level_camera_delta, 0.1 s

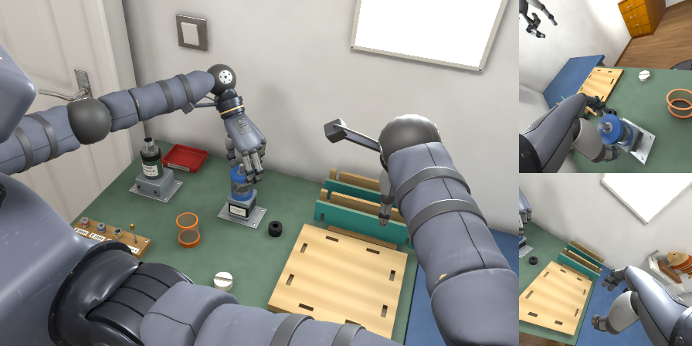R 226 521 549, 0 100 0, 49 0 87, 56, tips 15 12 124, 24 83 125, 6 82 125, -10 40 66, -21 39 60. L -31 703 854, 0 100 0, -59 0 81, 65, tips 15 -7 124, 24 -87 125, 6 -87 125, -10 -40 66, -21 -39 60. Base. Camera 849, 1 64 77, 100 -2 0

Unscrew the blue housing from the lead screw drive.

R500500500t500500500i500500499m500500500r500500500l500500500 L499501501500501500499t500500500i500501500m500500500r500500500l501500500 B500500500
